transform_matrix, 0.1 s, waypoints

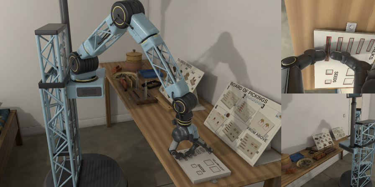R 554 -519 806, 7 3 -100, 96 25 8, 8, tips 0 -17 158, 30 124 157, 0 14 161, -30 124 157. Base. Camera 249 -1472 1520, 9 92 -38, 100 -10 1
matrix: -0.253 0.965 0.073 0.554 0.967 0.251 0.034 -0.519 0.015 0.079 -0.997 0.806; gripper: 0.008; thumb: 0.000 -0.017 0.158; index: 0.030 0.124 0.157; middle: 0.000 0.014 0.161; ring: -0.030 0.124 0.157
base: 0.000 0.000 0.000

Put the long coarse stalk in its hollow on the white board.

matrix: -0.255 0.964 0.070 0.554 0.967 0.253 0.032 -0.514 0.013 0.076 -0.997 0.828; middle: 0.000 0.014 0.160; ring: -0.030 0.124 0.158
base: 0.000 0.000 0.001
